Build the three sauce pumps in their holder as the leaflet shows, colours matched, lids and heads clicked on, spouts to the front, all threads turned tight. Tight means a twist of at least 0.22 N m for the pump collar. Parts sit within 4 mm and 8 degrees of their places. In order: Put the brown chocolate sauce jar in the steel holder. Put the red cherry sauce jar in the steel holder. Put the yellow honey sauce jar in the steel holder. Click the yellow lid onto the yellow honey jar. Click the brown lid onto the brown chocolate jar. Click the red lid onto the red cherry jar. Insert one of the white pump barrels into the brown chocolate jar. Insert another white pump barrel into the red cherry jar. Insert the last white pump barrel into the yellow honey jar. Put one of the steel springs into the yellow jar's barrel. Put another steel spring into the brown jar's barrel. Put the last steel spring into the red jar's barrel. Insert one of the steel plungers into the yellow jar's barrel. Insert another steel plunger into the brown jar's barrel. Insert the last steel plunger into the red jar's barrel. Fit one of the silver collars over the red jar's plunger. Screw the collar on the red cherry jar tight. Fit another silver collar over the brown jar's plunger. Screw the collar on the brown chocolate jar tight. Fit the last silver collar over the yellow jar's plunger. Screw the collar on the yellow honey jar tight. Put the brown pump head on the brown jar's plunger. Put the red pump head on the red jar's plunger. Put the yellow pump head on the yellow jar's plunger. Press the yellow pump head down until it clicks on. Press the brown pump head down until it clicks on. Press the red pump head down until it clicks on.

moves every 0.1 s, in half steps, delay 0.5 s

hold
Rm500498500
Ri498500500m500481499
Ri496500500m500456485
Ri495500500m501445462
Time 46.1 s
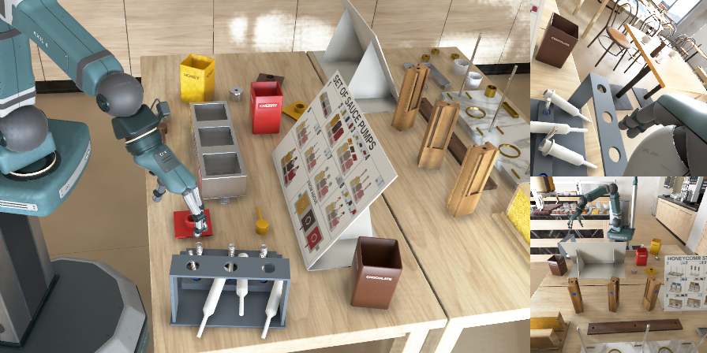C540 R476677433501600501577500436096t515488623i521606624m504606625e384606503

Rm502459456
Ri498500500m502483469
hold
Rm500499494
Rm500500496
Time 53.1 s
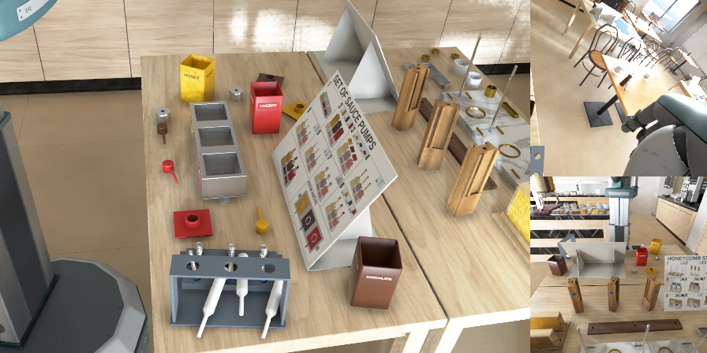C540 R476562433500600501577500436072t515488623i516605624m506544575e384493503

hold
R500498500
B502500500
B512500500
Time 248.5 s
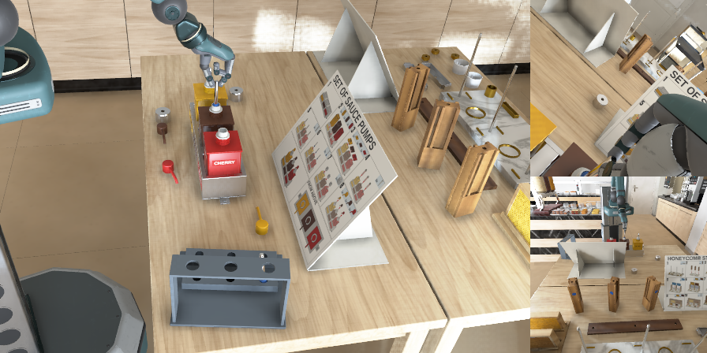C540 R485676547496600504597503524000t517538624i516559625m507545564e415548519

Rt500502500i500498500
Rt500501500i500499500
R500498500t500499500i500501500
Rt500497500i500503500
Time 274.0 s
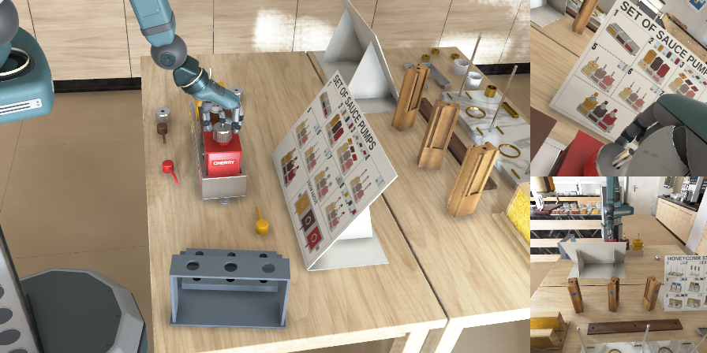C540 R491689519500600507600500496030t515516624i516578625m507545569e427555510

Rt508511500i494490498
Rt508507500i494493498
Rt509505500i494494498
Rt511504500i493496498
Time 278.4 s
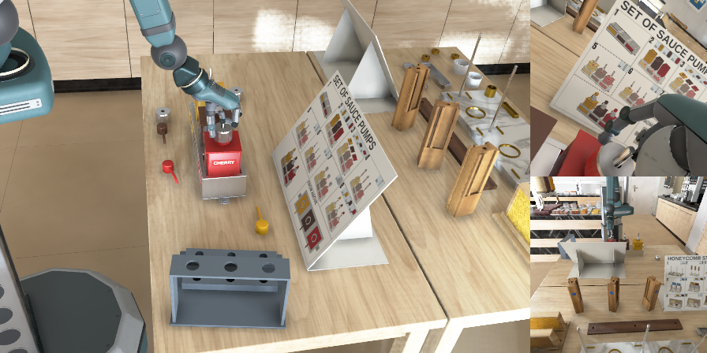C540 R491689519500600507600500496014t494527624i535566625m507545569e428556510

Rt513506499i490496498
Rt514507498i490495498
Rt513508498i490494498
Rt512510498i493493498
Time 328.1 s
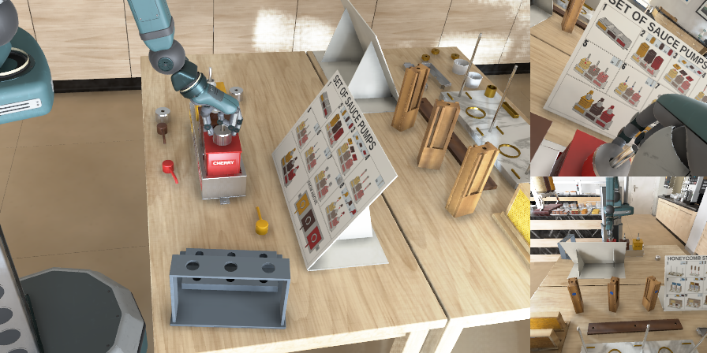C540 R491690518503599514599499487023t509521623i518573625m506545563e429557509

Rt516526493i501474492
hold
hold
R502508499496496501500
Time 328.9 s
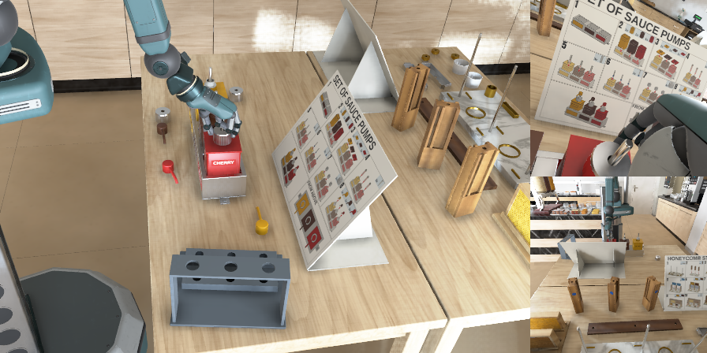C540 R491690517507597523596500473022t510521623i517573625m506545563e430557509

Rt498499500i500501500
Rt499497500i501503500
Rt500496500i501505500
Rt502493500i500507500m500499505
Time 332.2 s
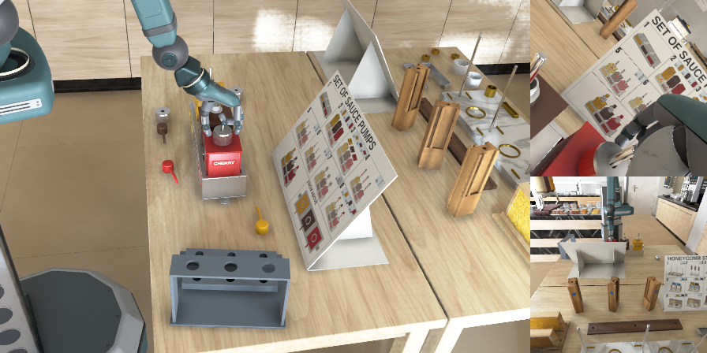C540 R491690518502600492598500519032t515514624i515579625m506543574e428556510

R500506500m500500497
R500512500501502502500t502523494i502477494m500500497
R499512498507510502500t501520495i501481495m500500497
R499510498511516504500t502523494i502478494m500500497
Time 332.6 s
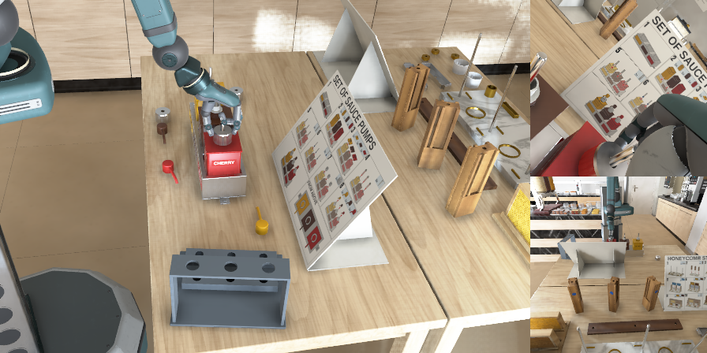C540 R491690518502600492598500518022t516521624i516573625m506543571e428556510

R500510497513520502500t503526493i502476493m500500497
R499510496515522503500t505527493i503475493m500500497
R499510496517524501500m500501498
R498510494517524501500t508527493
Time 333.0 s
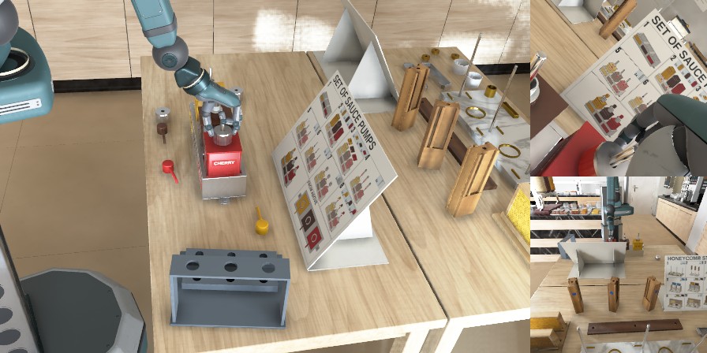C540 R491690518502600492598499518022t515521624i516573625m506544568e429556511

R498510494516524500500m500501499
R498510494517524499500
R498510494517526499500t512527493i500475492
R498510494517524499500
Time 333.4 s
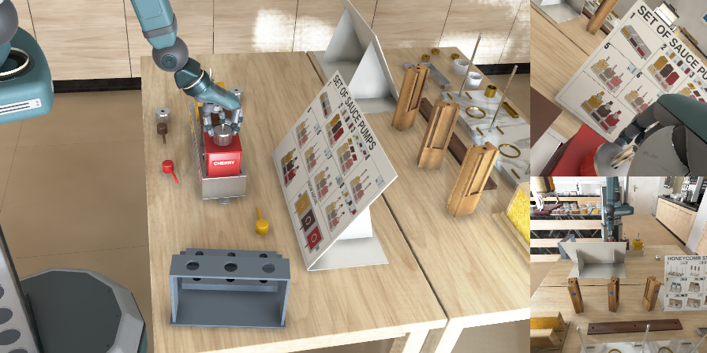C540 R491690518500600501600499505022t511521624i516572625m506544564e429557510

R499510493514522498500t516527493
R499510493513518500500
R499510493509512498500
R499510493504508499500t518527493
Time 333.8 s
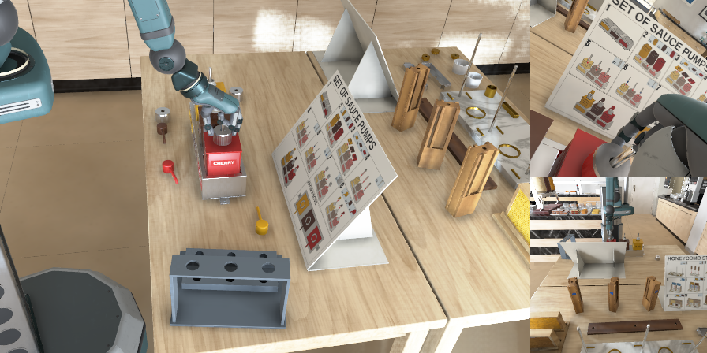C540 R491690518502599512599499489022t508521623i519572625m506545563e429557509

hold
Rt519528492
hold
R500508494497498503500t520528492i501475493
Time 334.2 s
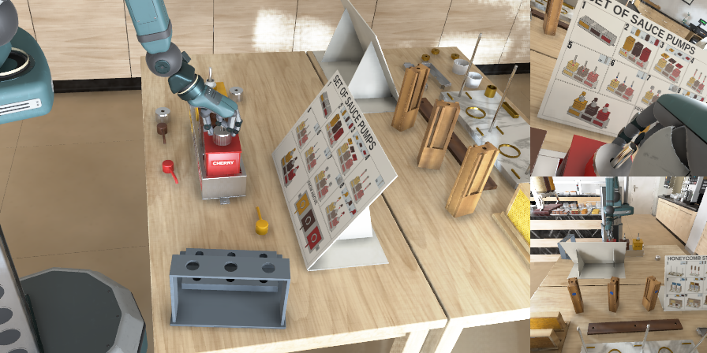C540 R491690518506597522597500476022t507521623i517572625m506545563e430557509

R500508494493492504500
R500506494491490502500
R502506496491492502500t513522495i500481495
Rt504507499i499493499
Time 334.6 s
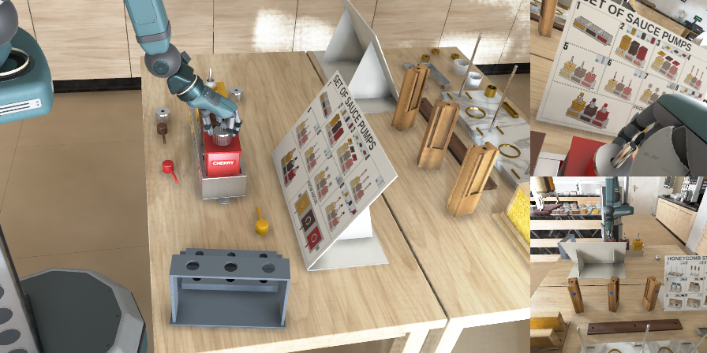C540 R491690518507597523597499474023t508521623i517573625m506545563e430557509

R500506494498500501500t498499500i500501500
Rt499497500i501503500
Rt500496500i501505500
Rt503492500i500508500m500499505
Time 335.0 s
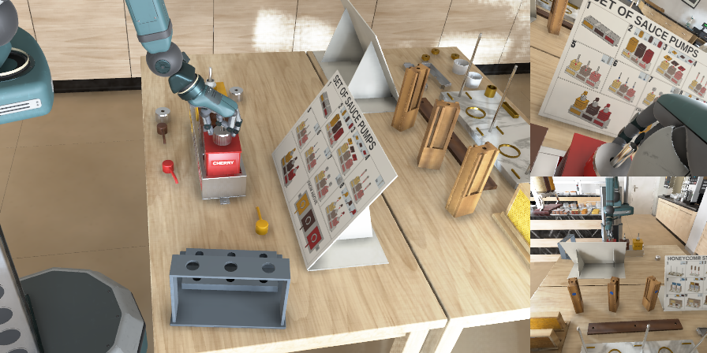C540 R491690518504598518598499481023t511521624i517573625m506545563e429557509

Rt504494500i498506500m500499506
R500500500t504497500i498502500m500500506
Rt503500500m500500506
Rm500500505
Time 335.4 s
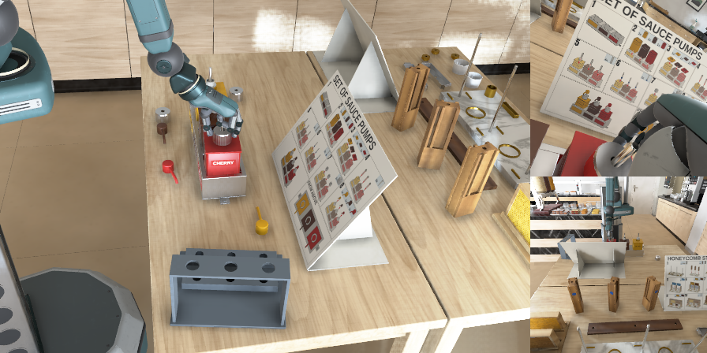C540 R491691518503599517598500482027t509518624i517575625m506545563e430557509

hold
Rm500500502
hold
R500496500
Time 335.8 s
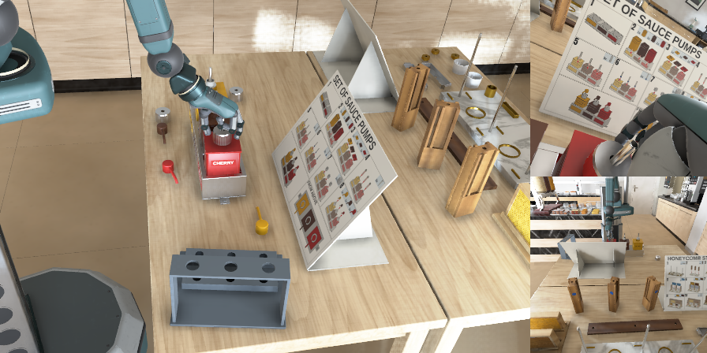C540 R491691517503598517598500482036t513512624i516581625m506544569e430557509

R500480500
R500460500
R499448498
R498448491500502500500t501497500i500504500
R498462470500508500500
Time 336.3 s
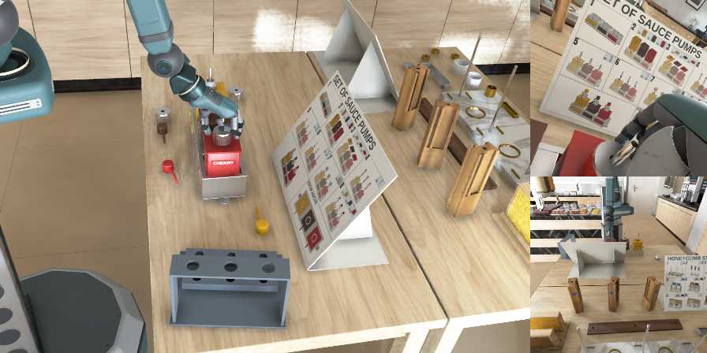C540 R491691517503598517598500482035t514512624i515581625m506544574e430558509

R499478446501514502500i500503500
R498494423500518503500
R496502409500522500500
R494510403500524500500
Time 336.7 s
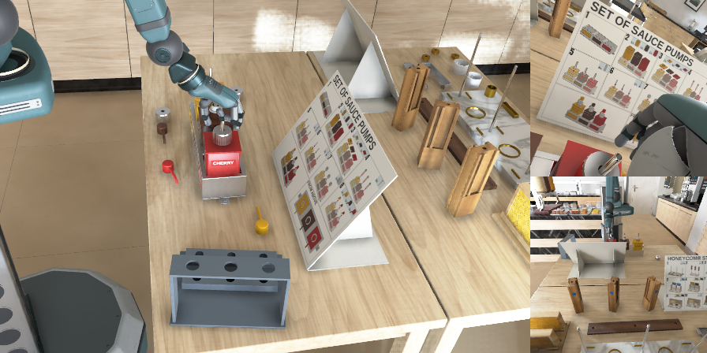C540 R491683517504598517598499482035t515512624i515581625m506544574e424553509

R495512407500522500500
R498512423498516501500
R498510442497512500500
R497506466
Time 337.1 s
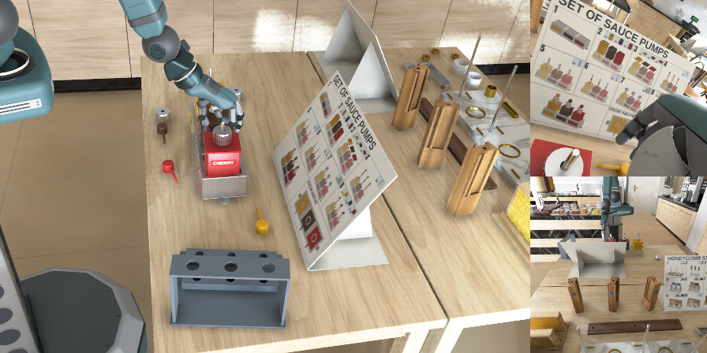C540 R491679505505598517596500471039t515510624i515584625m506544574e419550505

hold
R499500496500502500500
hold
hold
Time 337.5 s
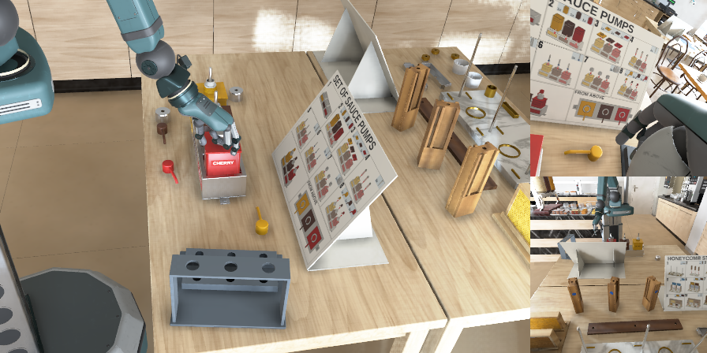C540 R490681489507598516591501458039t515509624i515584625m506544574e420551498

B499500501
B495500508
B487500520
B477499535
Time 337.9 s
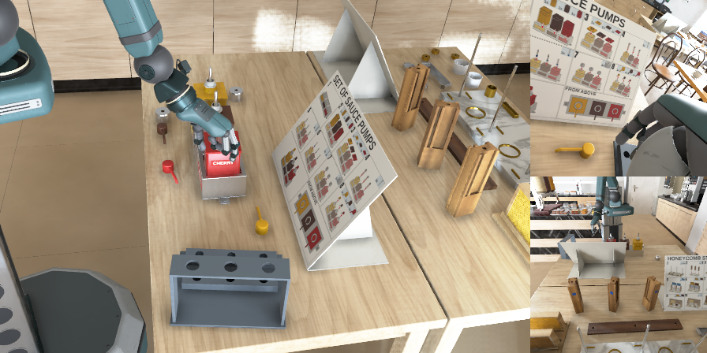C540 R490682486508598516590500456039t515509624i515584625m506544574e421551496

R496498501 B467499549
B459498561
R498500501500498500500 B453497569
B450497575
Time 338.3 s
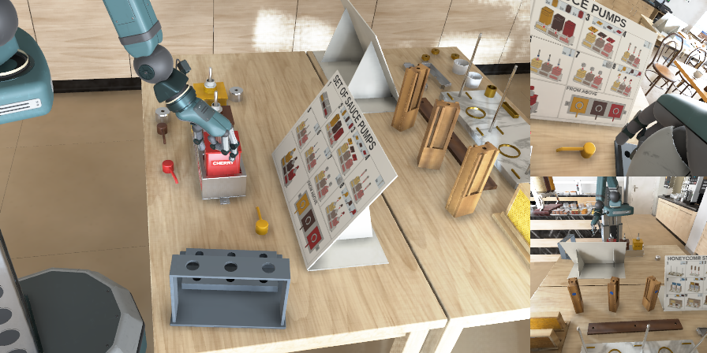C540 R489682487507598516590500457039t515509624i515584625m506544574e420551496

B449496576
B450496576
B452497571
B457498561
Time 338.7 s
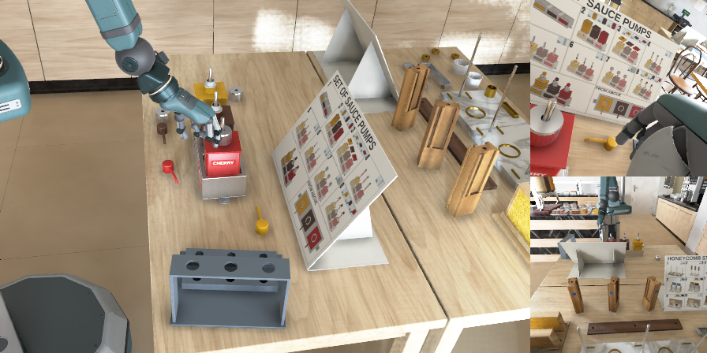C540 R477682499505598517596500471039t515509624i515584625m506544574e410551497

B464498553
R501500502 B473499542
R501500502500500500500 B482499526
B493500511
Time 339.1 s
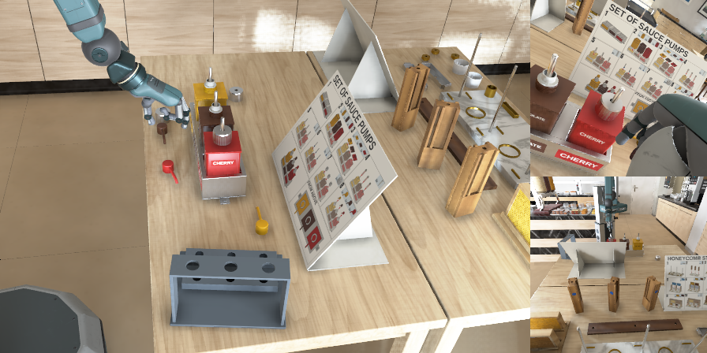C540 R457682513501599517600500494039t515509624i515584625m506544574e392552496

R503502500 B505500507
B519500511
R503502503 B533500520
B545501529
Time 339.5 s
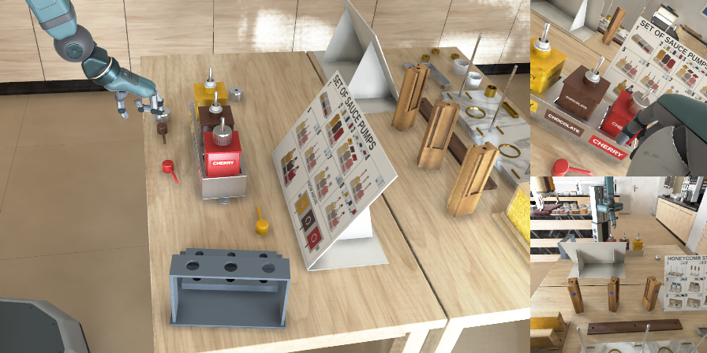C540 R443682518499599517600500508039t515509624i515584625m506544574e379551492

B555502536
R500500503 B562502540
B566502540
B567502541
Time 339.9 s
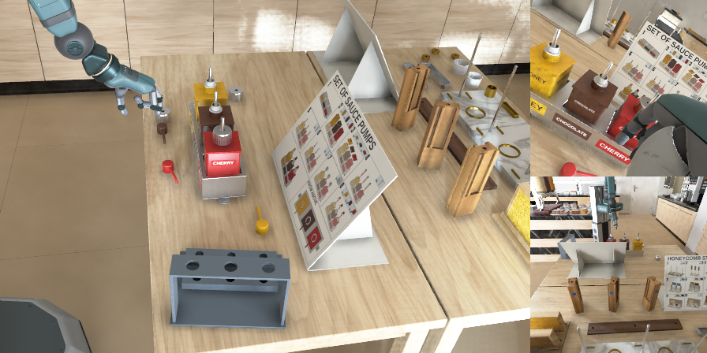C540 R443682524498598517599500510039t515509624i515584625m506544574e379551495

B564502540
B558502536
B549502531
B539501523
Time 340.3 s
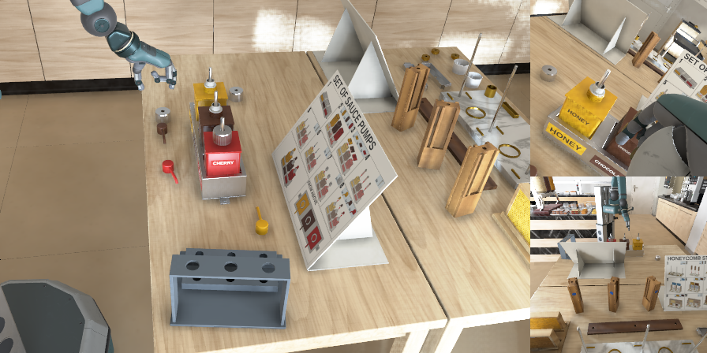C540 R448682556497599517598500520039t515509624i515584625m506544574e386551518

B526501514
R500498497 B512500506
hold
R499498496
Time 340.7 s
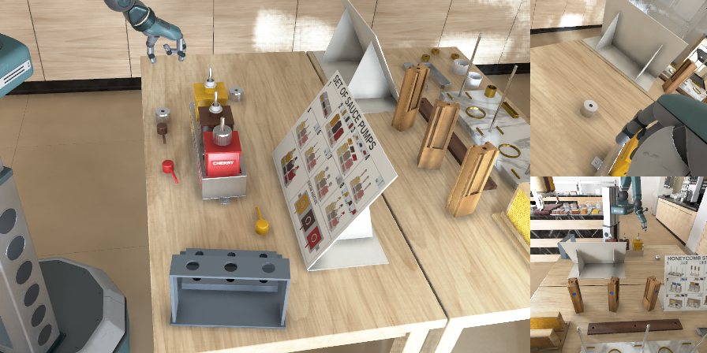C540 R449682592495599516595500531039t515509624i515584625m506544574e392551548

hold
hold
hold
hold
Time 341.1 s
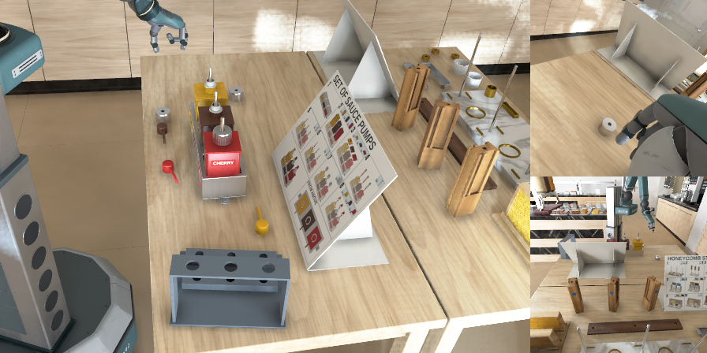C540 R449682605494599516594500534039t515509624i515584625m506544574e393551561

hold
hold
R497520490499500498500
R492540478496498498500
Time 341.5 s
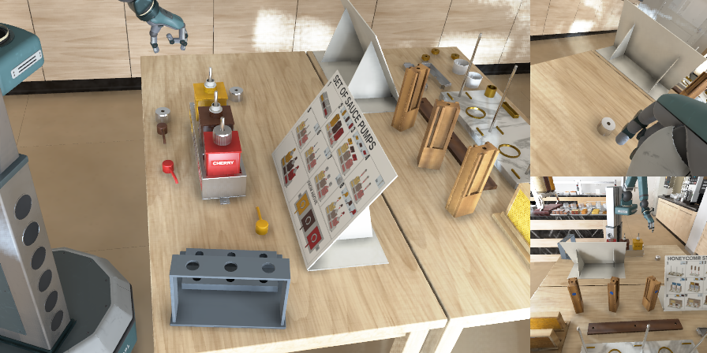C540 R449682604494599516594500534039t515509624i515584625m506544574e393551561

R490564467495498497500
R489578462493498498500
R488588458493498498500
R488588458492496496500
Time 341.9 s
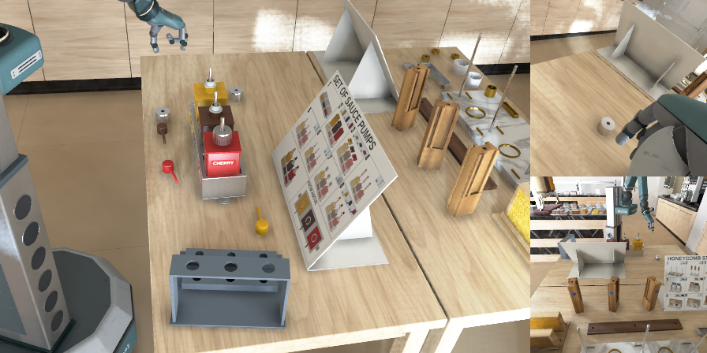C540 R449682604494599516594500534039t515509624i515584625m506544574e393551561

R486588459492496496500
R489584465
R494570474496500498500
R496552483
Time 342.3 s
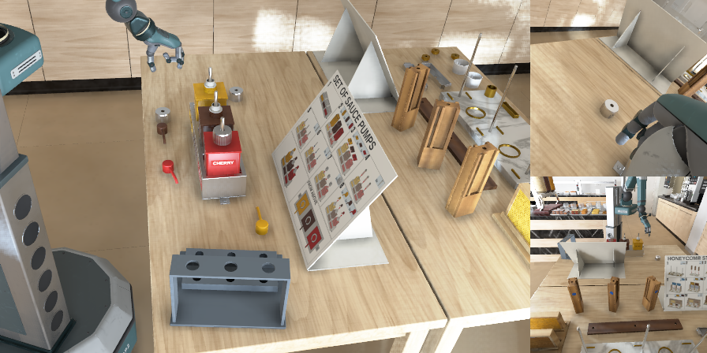C540 R446696597495599512593500536039t515509624i515584625m506544574e401558564

R498528491
hold
hold
hold
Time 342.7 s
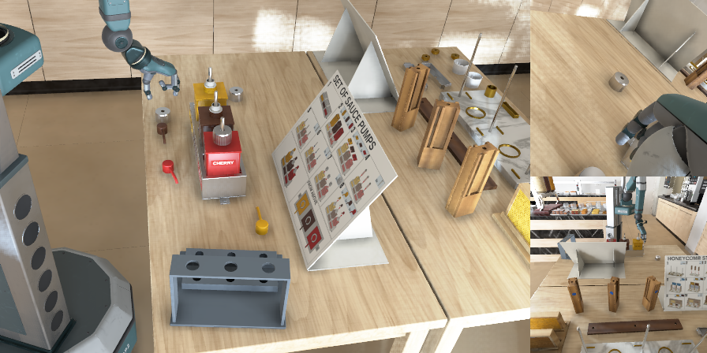C540 R444714589497600507593500537039t515509624i515584625m506544574e414572568

R502516499
R502534499
R500538500
R501530502
R500516500
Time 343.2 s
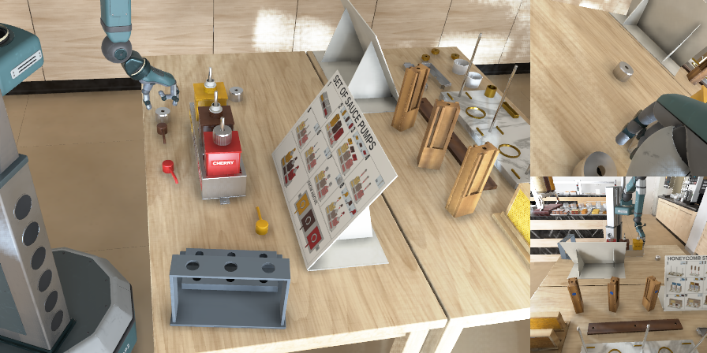C540 R444719588497600507593500537039t515509624i515584625m506544574e418578569

hold
hold
Rt500507500i500494500
Rt500513500i500488500
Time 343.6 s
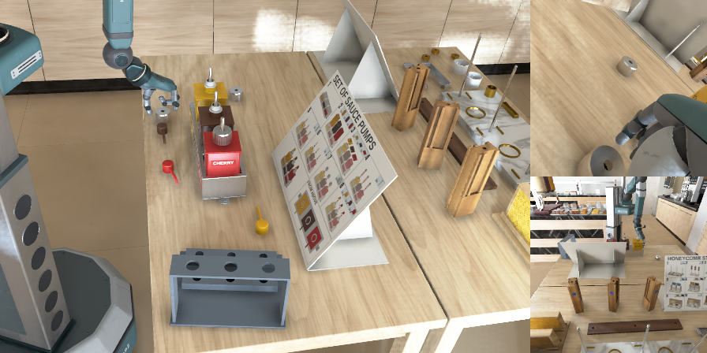C540 R444724588497600507593500537039t515509624i515584625m506544574e421583570

Rt500513500i500488500
Rt500501500i500499500
Rt500503500i500496500m500500499
Rt500508499i501491499m500500497
Rt501511498i501488498
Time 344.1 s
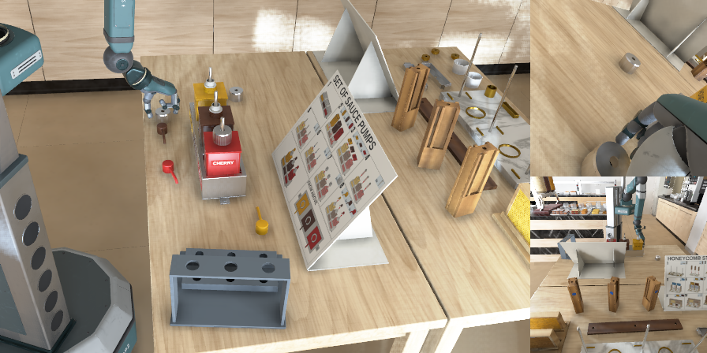C540 R444726588497600507593500537038t515511624i515583625m506544574e422586571

Rm500500497
Rt501514497i501486497m500500497
Rm500500497
Rt500514498m500500497
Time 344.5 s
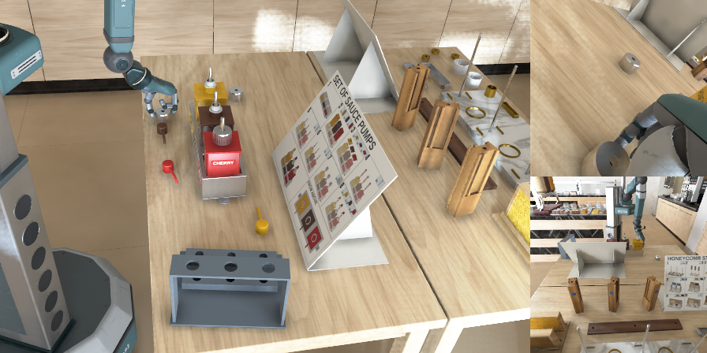C540 R444726588497600507593500537026t515518624i515575626m506544573e422585571

R500498500m500500497
R500486500
R502468499m500500497
R505444496500502500500
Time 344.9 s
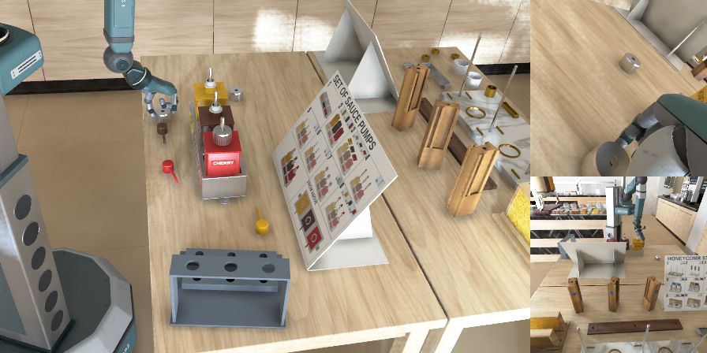C540 R444726588497600507593500537024t516520624i515574625m506544569e422586571

R509424489500504500500
R519410479500508500500m500501498
R528406471500510500500
R539408462500512500500
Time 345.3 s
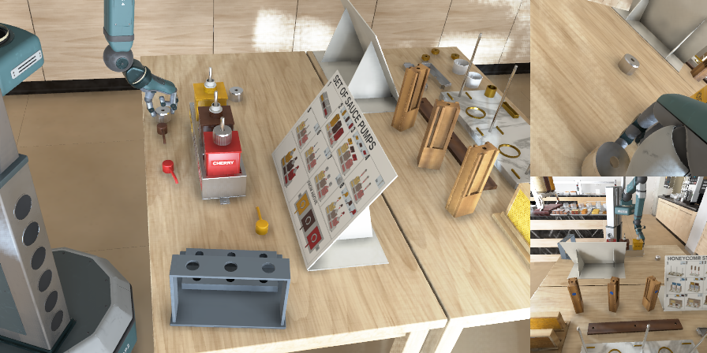C540 R444724588498600507593500537024t515520624i515574625m507544566e422585571

R544412455498516501500
R548418449498518501500
R553422445500518500500
R558428441500518500500
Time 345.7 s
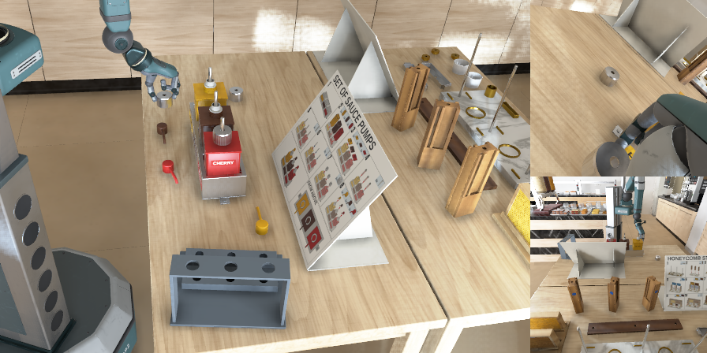C540 R447708585498600507594500534024t515520624i515574625m507545563e415571565

R561430438500518500500
R561434436500518500500
R562438434499518498500
R565442432497516500500
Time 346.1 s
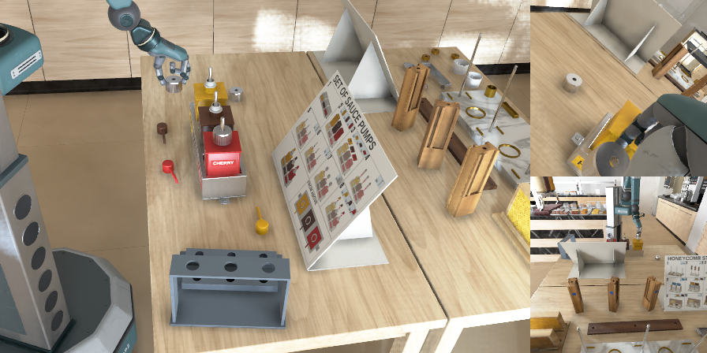C540 R456691576498600507597500523025t515520624i515574625m507545563e404556554

R567446431498516501500
R564462433500516500500
R556482440500514500500
R539508457499510498500
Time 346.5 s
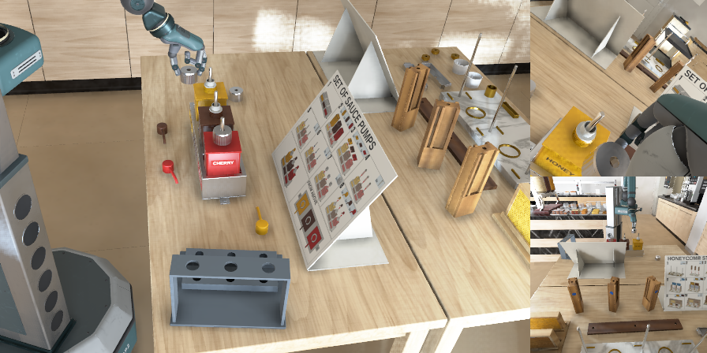C540 R468676564499600508600500510025t515520624i515574625m507545563e396549545

R522524474
R508522488
hold
hold
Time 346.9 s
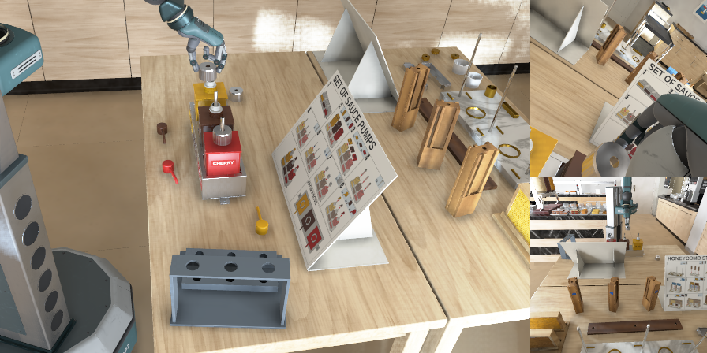C540 R481667551500600507600500499025t515520624i515574625m507545563e394548539

R499500498
R499504498500502500500
R500518500
R500532500503504500500
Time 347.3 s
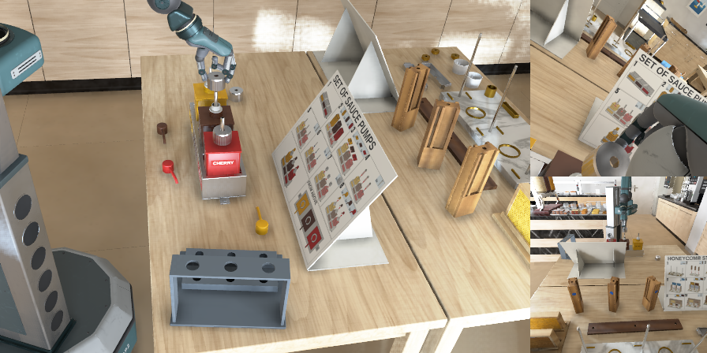C540 R485670546500600507600500495025t515520624i515574625m507545563e400551538

R501544502
R500548500
R500538500
R500528500
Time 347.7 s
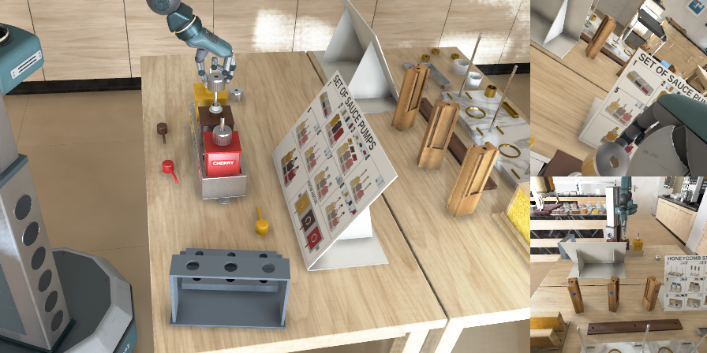C540 R485671546501600507600500495025t515520624i515574625m507545563e400551538

R500526500
R500530500
R500530500
R498526501
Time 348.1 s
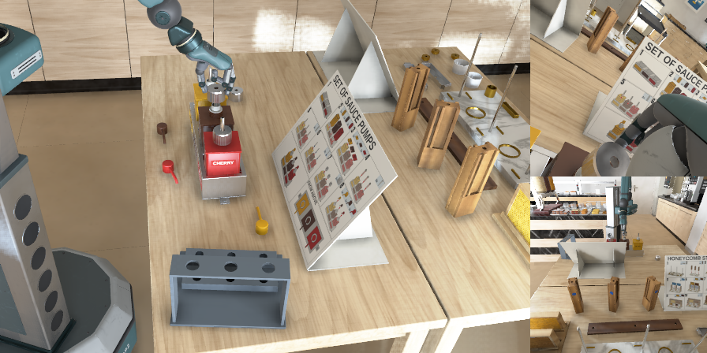C540 R485680546500600508600500493025t515520624i515574625m507545563e405555538

R498514501t499514498
hold
hold
Rt501508499i501492499m500500501
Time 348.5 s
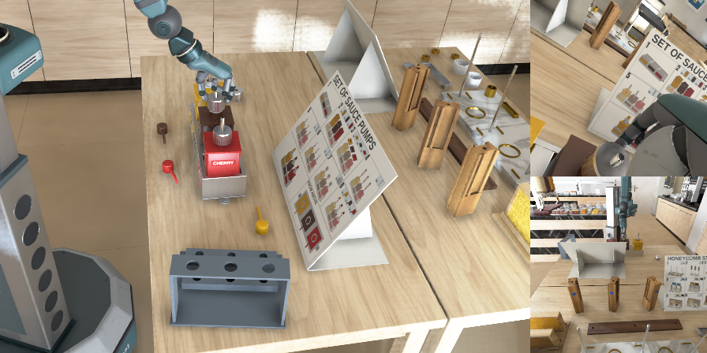C540 R486686546500600508600500493025t515520624i515574625m507545563e410558538

Rt500499500i500501500m500500502
Rt499495500i500505500
R500502500t494496500i505504500m500500503
Rt487500500i513500500
Rt482506500i518494500m500500502
Rt483509499i516491500m500500502
